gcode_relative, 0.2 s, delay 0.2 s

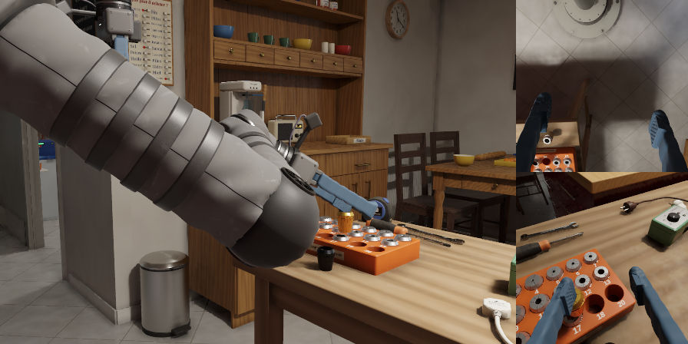R 669 -329 113, 66 -54 -52, -57 -81 13, 70. L 415 33 298, 0 0 -100, 38 92 0, 124. Camera -67 -685 286, 78 62 -14, 62 -78 1

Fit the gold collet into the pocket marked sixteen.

T1 G91 G1 X1.0 Y6.3 Z-9.9
